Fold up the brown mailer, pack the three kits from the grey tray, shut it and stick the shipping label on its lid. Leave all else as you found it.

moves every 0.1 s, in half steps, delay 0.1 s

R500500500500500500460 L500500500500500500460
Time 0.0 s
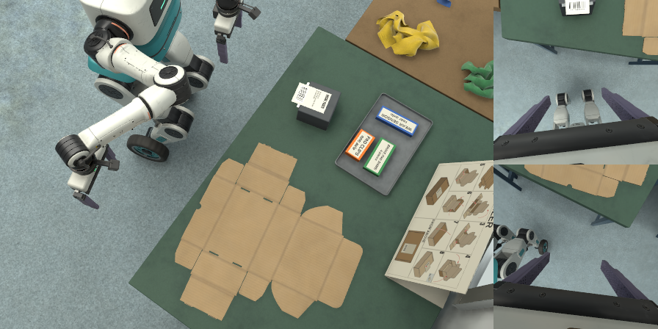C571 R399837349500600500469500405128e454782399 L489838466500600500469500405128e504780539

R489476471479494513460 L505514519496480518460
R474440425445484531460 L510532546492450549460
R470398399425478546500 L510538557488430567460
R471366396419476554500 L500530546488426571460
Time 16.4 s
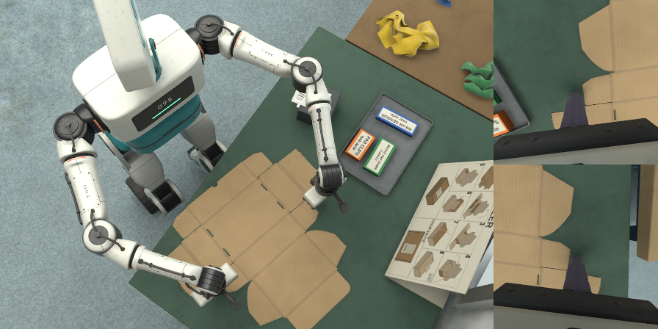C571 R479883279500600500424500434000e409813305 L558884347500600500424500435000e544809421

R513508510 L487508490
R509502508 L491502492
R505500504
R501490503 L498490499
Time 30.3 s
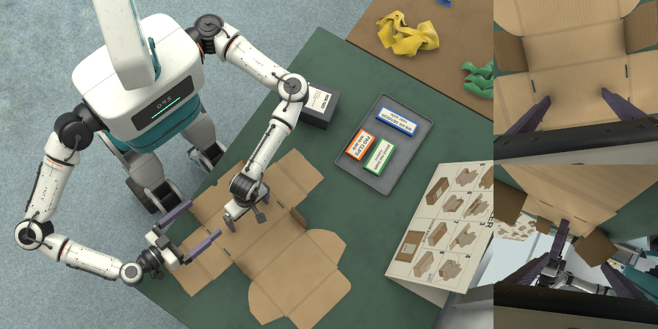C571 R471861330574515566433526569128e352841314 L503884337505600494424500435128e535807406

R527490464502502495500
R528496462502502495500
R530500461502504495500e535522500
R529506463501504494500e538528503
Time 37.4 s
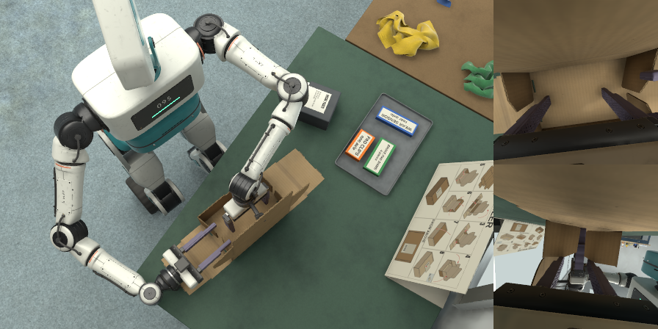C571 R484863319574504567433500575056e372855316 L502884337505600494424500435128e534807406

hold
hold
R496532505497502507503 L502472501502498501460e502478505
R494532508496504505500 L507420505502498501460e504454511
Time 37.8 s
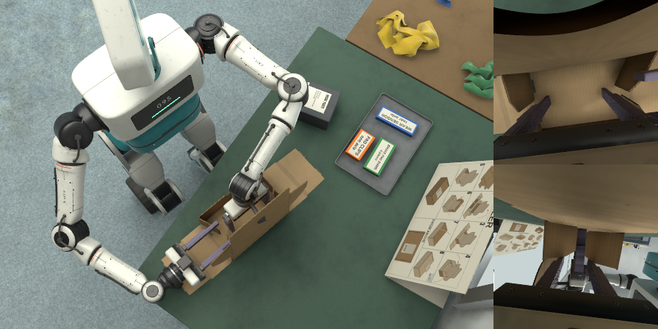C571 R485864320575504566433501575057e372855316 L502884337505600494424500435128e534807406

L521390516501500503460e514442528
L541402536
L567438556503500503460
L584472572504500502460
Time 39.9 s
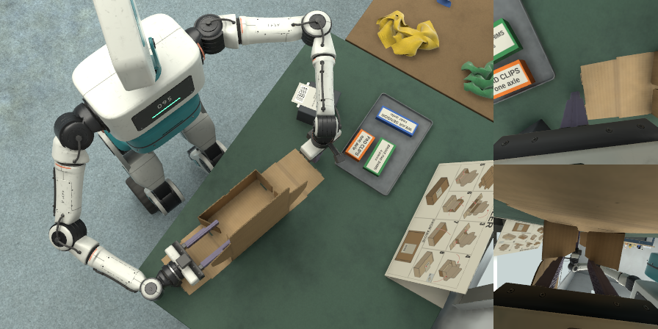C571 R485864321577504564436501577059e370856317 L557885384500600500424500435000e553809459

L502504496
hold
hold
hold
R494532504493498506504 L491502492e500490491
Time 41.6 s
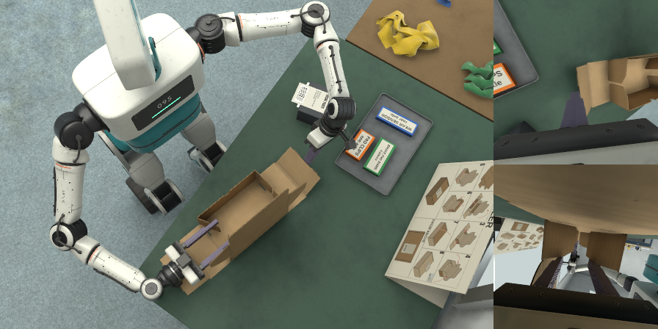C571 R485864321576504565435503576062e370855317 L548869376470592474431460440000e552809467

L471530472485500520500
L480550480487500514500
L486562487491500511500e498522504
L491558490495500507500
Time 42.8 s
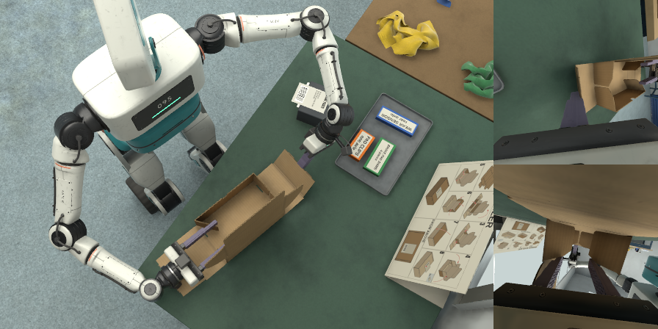C571 R484864320577505564436505576064e370855316 L539872368458583464437445445008e552812465

L456478461497500503540
L454498460498500504527e503492477
L456512461
L460508463507500494500
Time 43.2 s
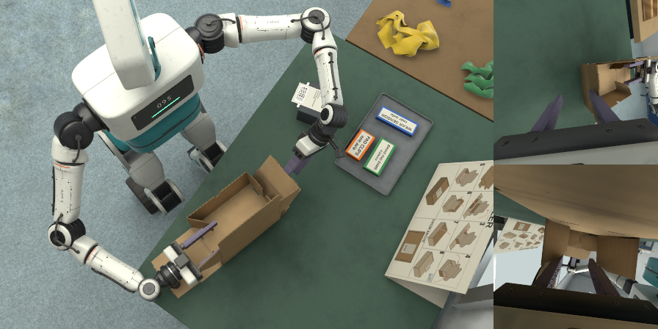C571 R484865320577505564436505577064e369855317 L532865362456582462438442447066e552810462

L451500457508500491500
L446502450509500489500
L455514458513500486500
L464524467512498488500
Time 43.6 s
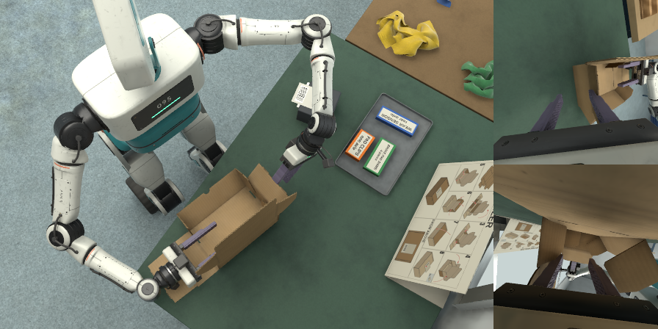C571 R484867321576507564436505576063e369856317 L522863354460585465435447445066e552808451

L474514475508498491500
L483506488
hold
hold
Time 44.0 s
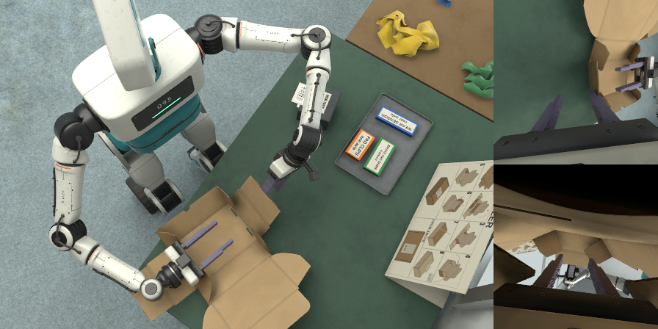C571 R484868321576507565435503576063e370856317 L518865350464588469433452443066e552807445

hold
hold
hold
R499500502
hold
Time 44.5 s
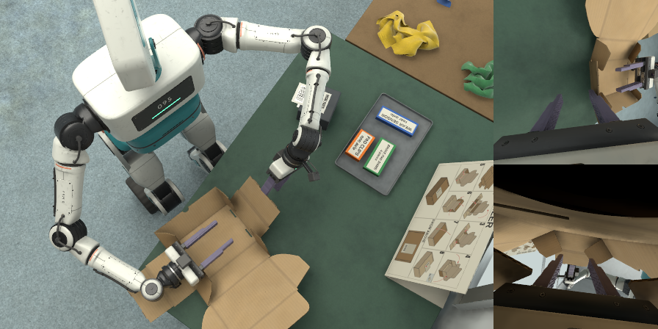C571 R484868321575507565434502575063e370856317 L518866350464588469434452442066e552807445

hold
hold
R478496481 L516494503501504498500
R454492465 L532484507501508498500
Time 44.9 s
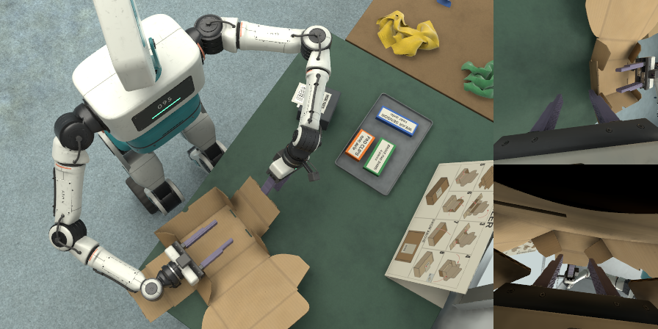C571 R484868321575507565434502575063e370856317 L518866350464588469434452442066e552807445

R447488457e471478492 L537478514502506496500
R449484458 L536478522505502493500
R449478458 L533470525509500489500e499470508
R450474460 L530460522511500485500
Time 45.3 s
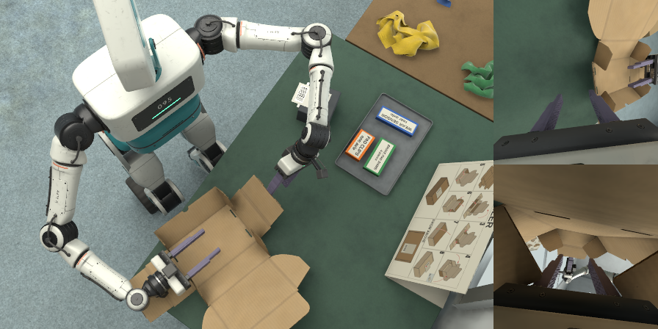C571 R472864311575507565434502576063e363850315 L526861353466590473430457444066e552803447

R451472461 L521446516514500482500
R453470462e485490500 L513434510518500479500
R454468465e487490499 L499428502518500479500
R457468468e488486497 L492434494515500480500
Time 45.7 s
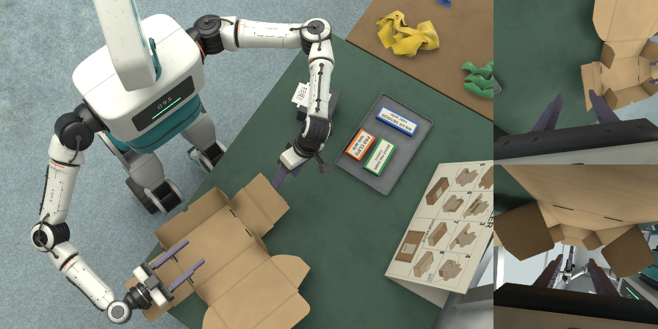C571 R463858304576507565435503576063e360848314 L530850356477596482425471441066e550796443

R474478480 L493460495510500487500
R492492492
hold
hold
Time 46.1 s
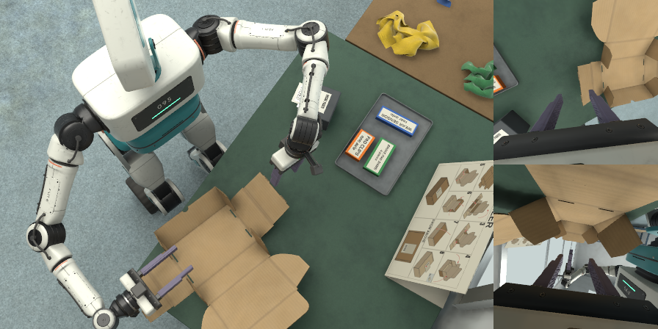C571 R457854299575507565434502575063e358846314 L529841356487599489423483439066e547789436

hold
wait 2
L499500502
hold
hold
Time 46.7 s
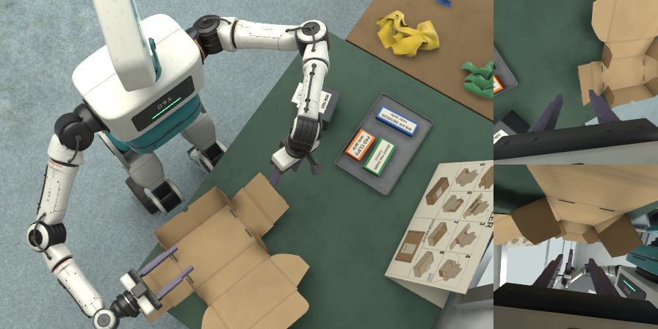C571 R457854299575507565434502575063e359846314 L528841356486598489423483439066e547789436

hold
R503498497503500503500 L463500471501500498540
R506494492506502507500 L427500442502500495540
R506494487506502507500 L411504428503500493540e459478414
R507492490506500507540 L415508430501500492540e453480418
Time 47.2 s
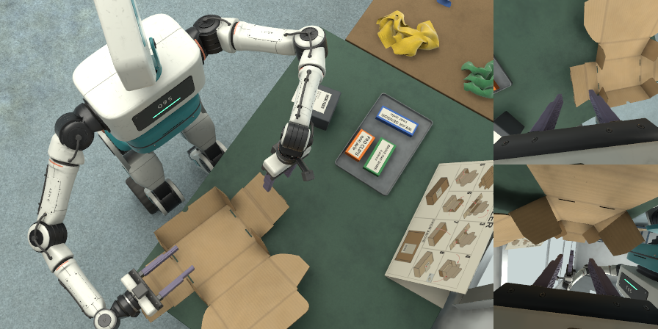C571 R457853299575508565435499576063e359845313 L521841350488599490423485439067e544788429

R508490492506500507540 L418512433501500492539e447486418
R507494490504502506540 L418516433501500492500e439492419
R507494490504502506540 L417524435501500492500e434498421
R507492490505500509540 L419532436502500490500e429508423
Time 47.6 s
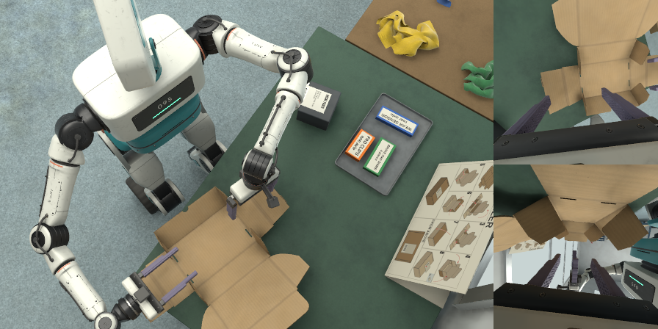C571 R459852296576509565435493576086e362844312 L502844335495600492422491438128e532784410

R507492490505500509525 L424544440502500490500e424514425
R507492490506502507500 L431558443501500487500e424522434
R507492490506502507500 L442574453e438534447
R507492490506500507500 L453588462499500497500e454544460
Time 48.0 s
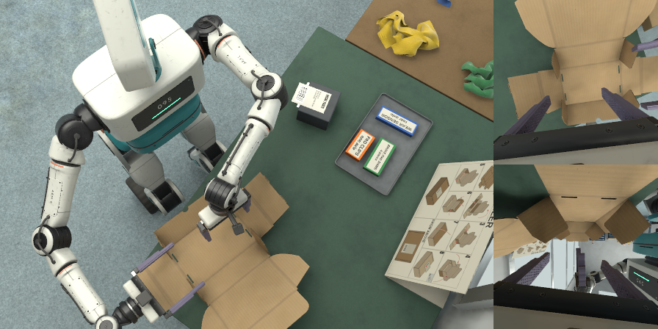C571 R460849294575511565437485576128e365842310 L483855320504600495421500438128e512789391

R508494491506500507500 L468598473
R508492491504502506500 L479600482
R506492492503502508500 L489590491
R507492490505502509500 L495574496
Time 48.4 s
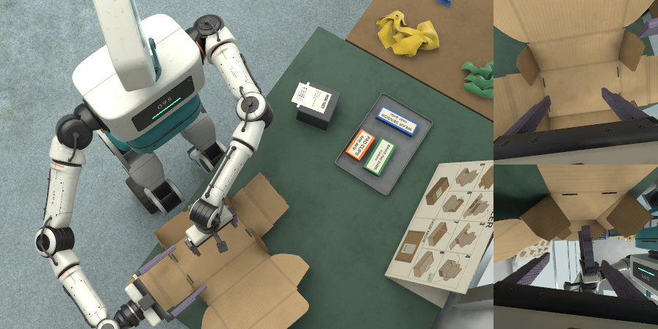C571 R462848292575512565438479576128e367840308 L477876315504600495422500438128e506801385

R507494490506502507500 L499552497
R510494493506500507500 L502532501
R525496507 L511518509e513498506
R544500519 L525518522500498500500
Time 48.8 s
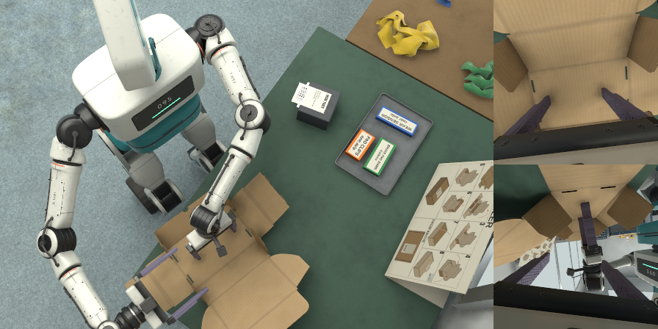C571 R463846290575514565440473575128e369839307 L476884315504600494422500438128e506805385

R552502527 L545518537
R552502527 L563520551
R552504527 L574520561502496501500
R550506526 L580520568e579490559
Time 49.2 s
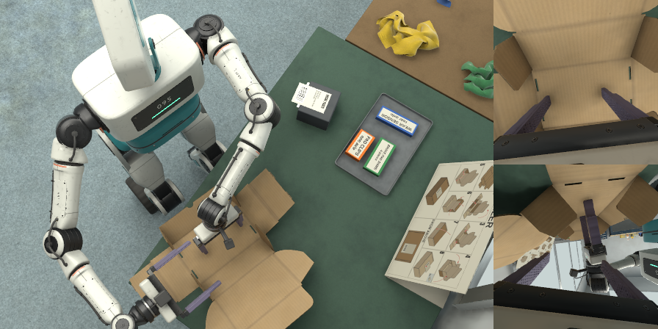C571 R473846295575514565440473575128e373841308 L483884321505600494422500437127e515802390

R550512526 L578520567502496501500
R550514526 L570518559
R546522525 L554518546
R541530520 L539520535500498500500
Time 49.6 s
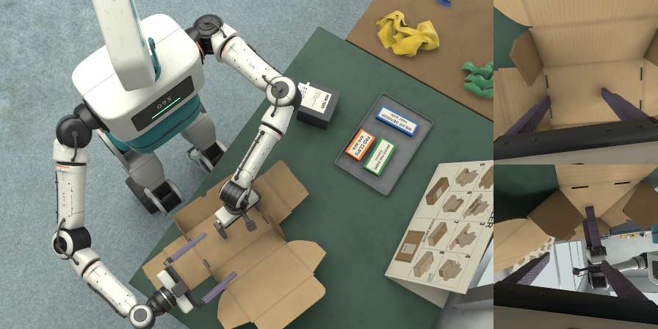C571 R484848302575514565440473575128e379844308 L498884333505600494424500435127e529799401

R532540516 L524518524
R524544510
R513530506
hold
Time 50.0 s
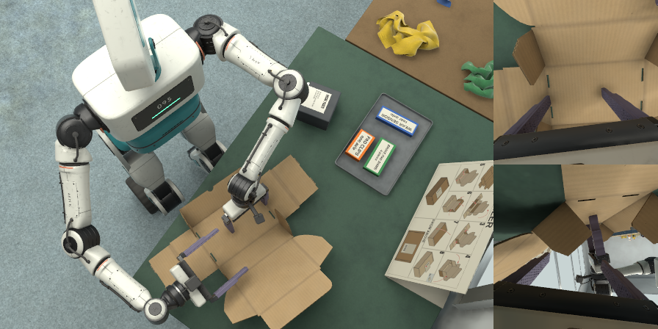C571 R491856305575514565440473575128e384847310 L502884336505600494424500435127e532799405

hold
hold
R501502498
Re495494498
hold
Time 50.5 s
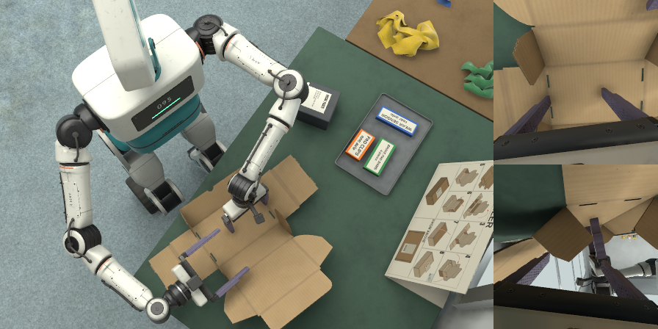C571 R491858306575514565440473575128e384848310 L502884336505600494424500435127e532799405

hold
R482500490500504500500 L503500503
R463500479500510500500 L495484498502500501500
R456500476500510500500 L471482476499508502500
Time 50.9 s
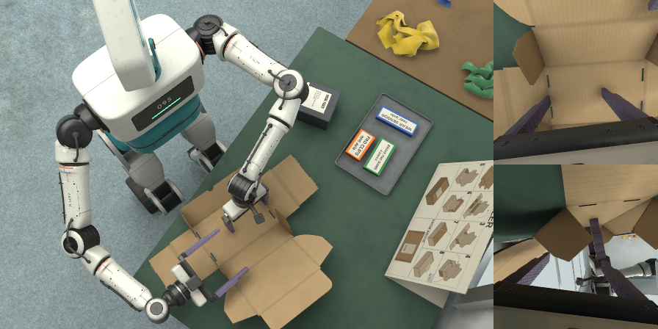C571 R490858305575514564441473576128e382847310 L502884337505600495424500435128e532799405

R459498480500508500500 L454490460499514502500e464498462
R475500487500506500500 L466510472500512500500
L489522491
L500526500
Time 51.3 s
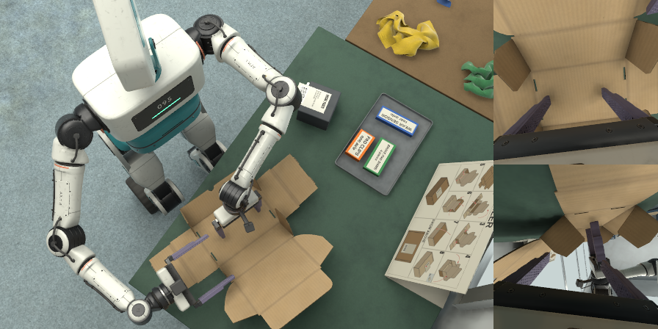C571 R482857300580514559446473580128e372847311 L495883331504600495420500441128e527798399

L503524499
L503526499
hold
hold
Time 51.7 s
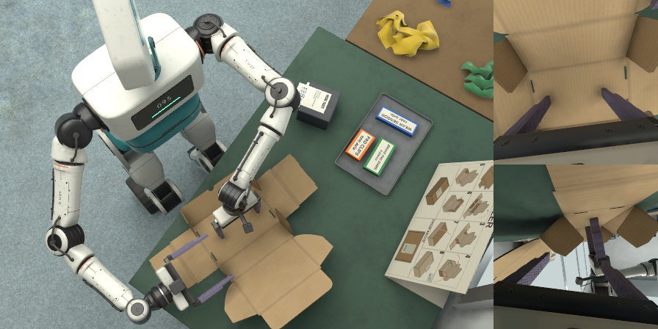C571 R482857301580514559446473580128e372847311 L495884331504600494419500441128e527800399

hold
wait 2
R502502495
hold
R502504496
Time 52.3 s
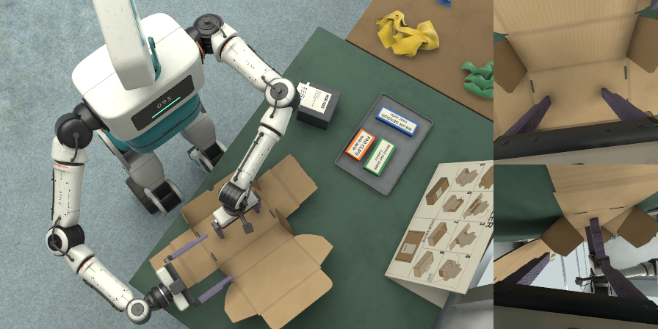C571 R482857301580514559446473580128e372847311 L495884331504600495419500441128e527800399

R502504496
hold
hold
R499508502
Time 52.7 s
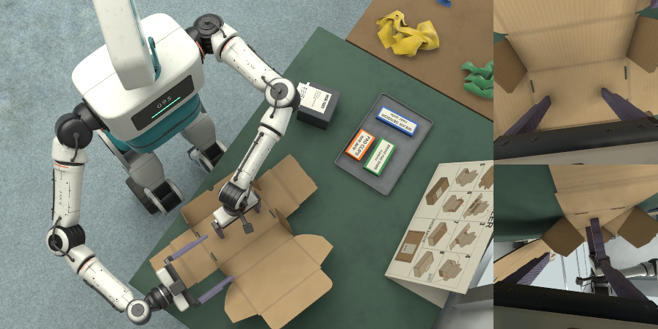C571 R482857300580514559446473580128e372847311 L495884331504600495419500441128e527800399

R498516505
R493516510
R489512515
R484502521503500497500
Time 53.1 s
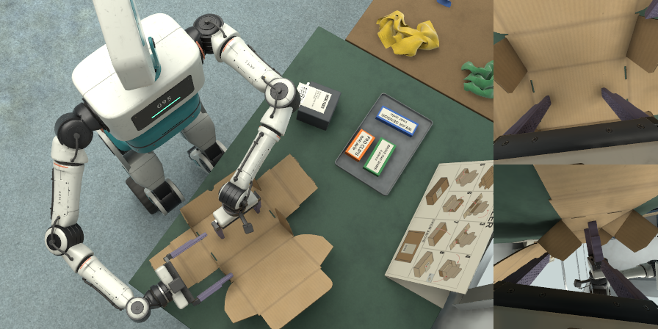C571 R480859303580514558446473580128e369848312 L495884331504600495419500441128e527800399

R479496528506500496500
R476500531506498496500
R475504533506498496500
R476510531
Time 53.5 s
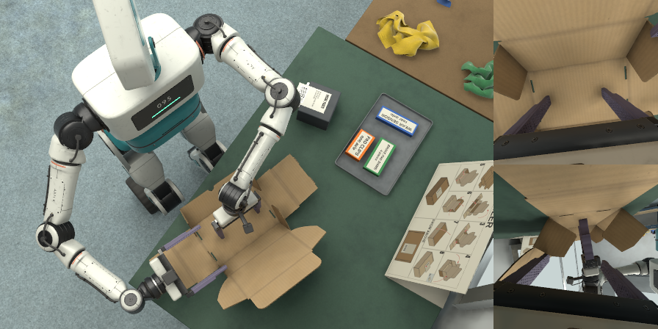C571 R476857308581509558445474580128e363850314 L495884331504600495419500441128e527800399

R478514530504498502500
R480518526
R481522524
R482526525505500504500
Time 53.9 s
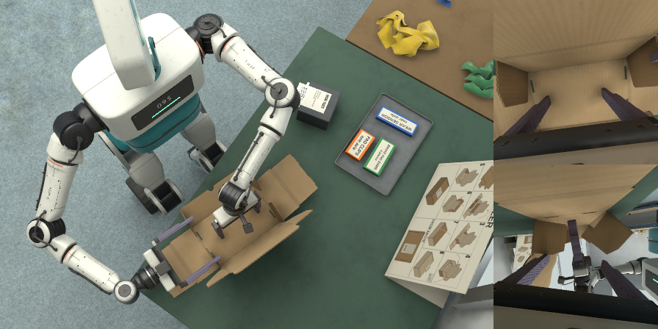C571 R471858315581506559444475579128e356850317 L495884331504600494419500441128e527800399

R483530523503498503500
R486534516495498498500
R492536508485498494500
R496532505488498497500
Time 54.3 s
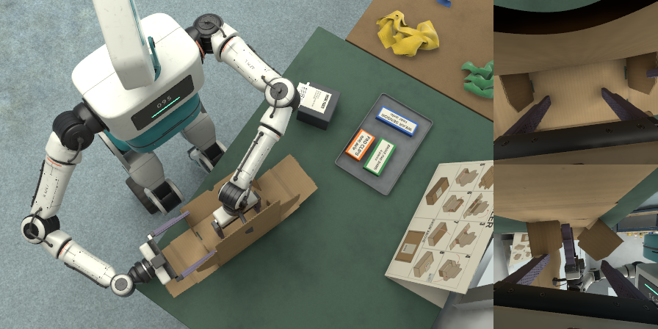C571 R468861319581505558443483580128e351851320 L495884331504600494419500441128e527800399

R497526501498498504487
R502522496
R506522492507498510474
R510522487
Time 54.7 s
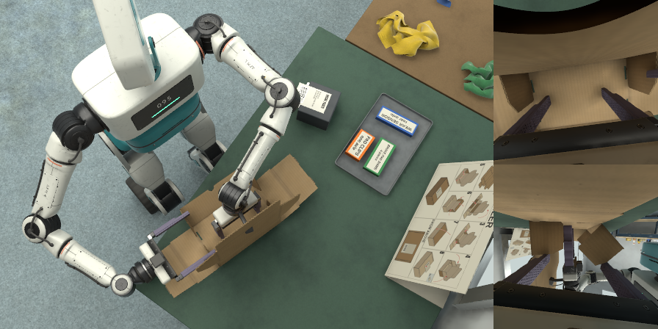C571 R468862319581505559442489581127e351852321 L495884331504600494419500441128e527800399

R512526488506498511468
R510528487501500507500
R510528487497500503488
R511532485493500501500e511502494
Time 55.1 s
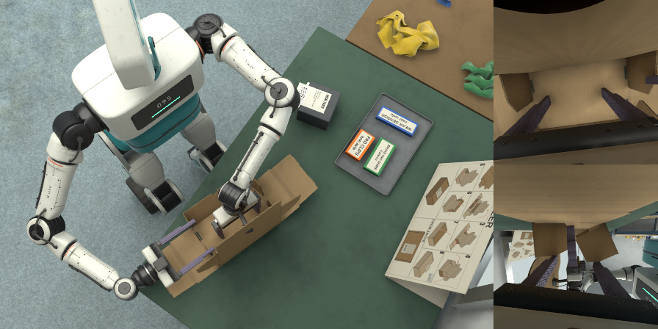C571 R470862317581505559442486580078e355853320 L495884331504600494419500441128e527800399

R509532489490500498490
R508536486485500495500
R508536492483498495492
R512538499487500499500
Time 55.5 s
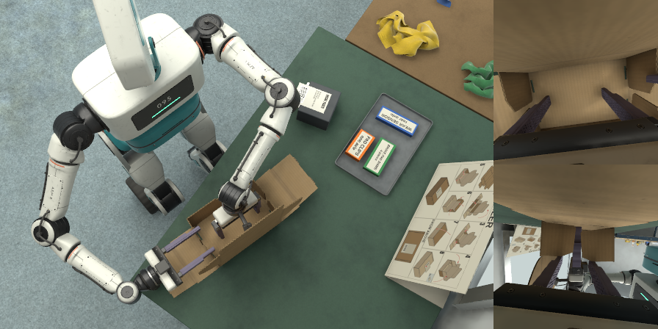C571 R472863314581504559441496581056e358854319 L495884331504600494419500441128e527800399

R516536509494500504500
R519536512
R519538512
R510536507
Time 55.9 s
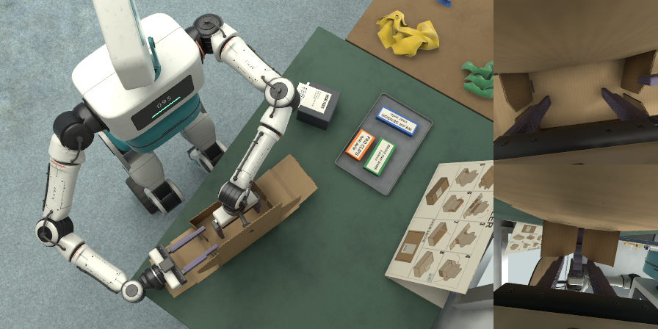C571 R475863316580504559441500580055e360855319 L495884331504600494419500441128e527800399

hold
R500534500
hold
R500532500497500507505 L503518499500500500460
R500532500496500505500 L502476501500500500460
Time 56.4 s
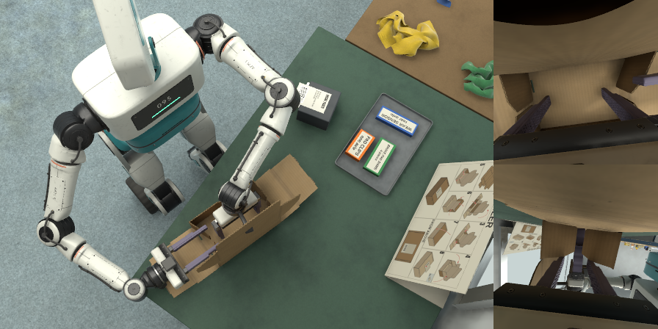C571 R476864317581504559441501581056e361856319 L495884331504600494419500441128e527800399

R501530498494500504500 L504426502500500500460e503456512
L515392506e510440526
L528396521498500504460e524448541
L553428539494500513460e554472572
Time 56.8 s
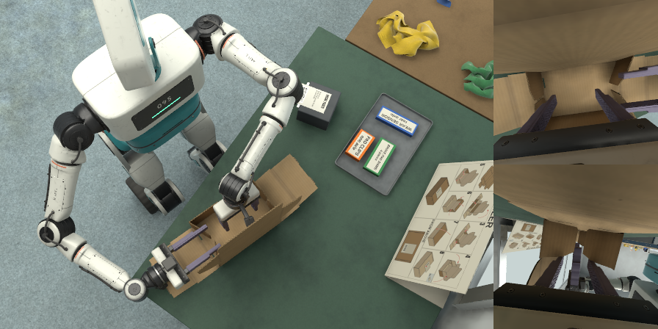C571 R476864317580504559441503580060e361856319 L497868332504600493419499441088e528792402

L575458553491500520460e576496601
L585482561490500524460e578520615
L586496562488502523460e568534619
L588502563488502523460e553536619
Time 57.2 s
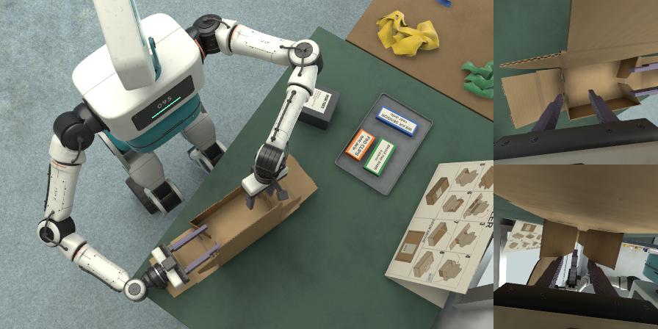C571 R476864317580504559441503580060e361856319 L513859344489598485420483442054e542791422

L590502564488500523460e538536613
L588504563488500523475e526538605
L588504563490500524500e515538594
L588502563490502522500e507532578
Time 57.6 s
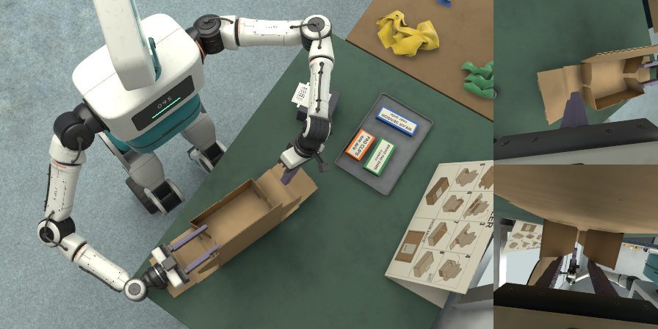C571 R476864317580504559441503580060e361856319 L532859359472593475425463445000e551799448

L588506563489502521500e502526564
L580528557489502521500
L567554547490500518500
L532582521495500511500
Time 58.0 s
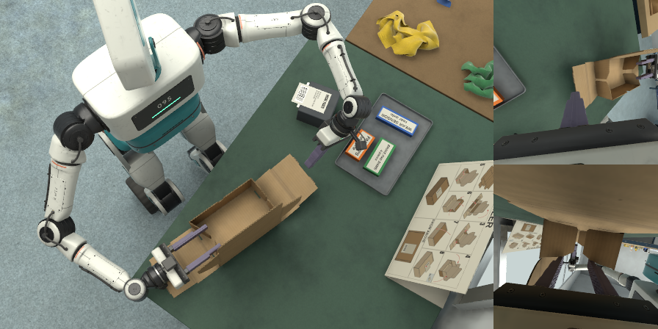C571 R476864317580504559441503580060e361856319 L552864373456583467433444451000e552808465

L496598494
L465580470
R496532498 L451548461
L466522472e501498487
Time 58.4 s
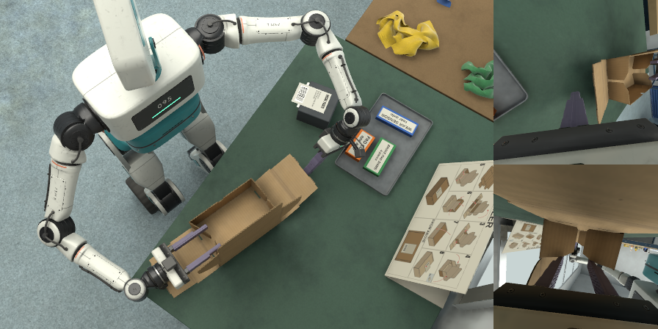C571 R476864317580504559441503580060e361856319 L548880370454582466434443451000e552814463

L488508488
hold
hold
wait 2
L503502499
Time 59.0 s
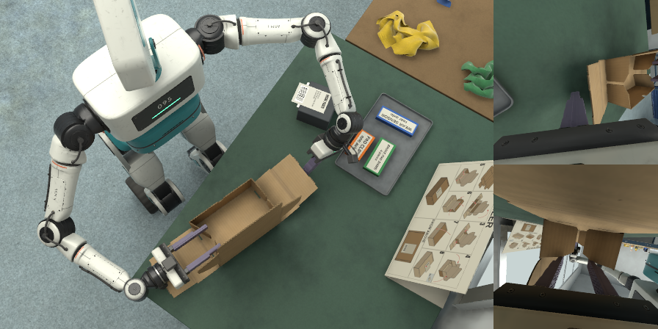C571 R476864317580504559441503580060e361856319 L545881368454582466434443451000e553814461

hold
hold
L502502496
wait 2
R496530498498500505506 L484502486
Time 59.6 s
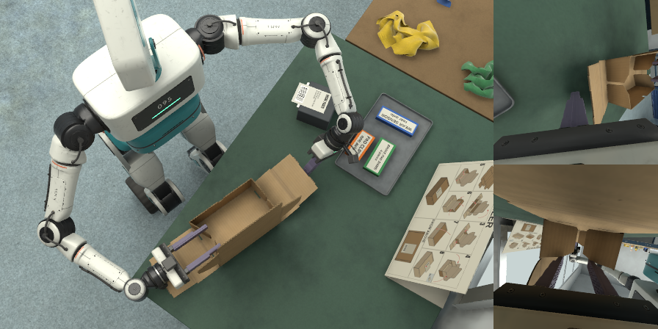C571 R476864317580504559441503580060e361856319 L546881368454582466434443451000e553814461

L468500473
L465488471
R496532498 L467474475
L469468476
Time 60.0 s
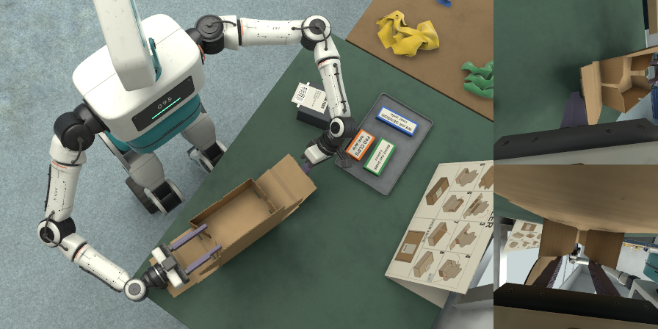C571 R477863317580503559441503580064e361857319 L539879363454582466434443451000e553813458

R496532498497500507500 L470466474500500500540
L469466476500500500540
L469466476500500500540
L469472476500500500540
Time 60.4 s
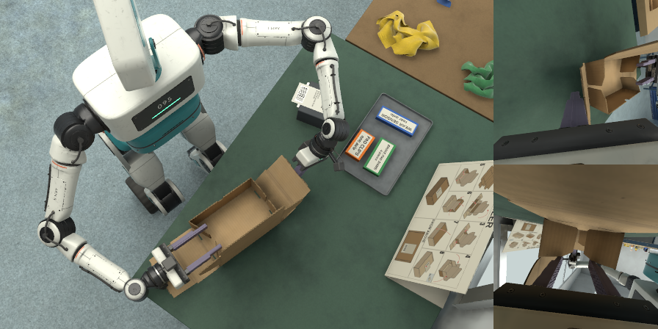C571 R477863317580504559441503580064e361856319 L532871358455583466434443451000e553811455

L470478474500500500540
L470484474500502500537e499488478
L468488473e498484475
L461490470503500497500e497484468
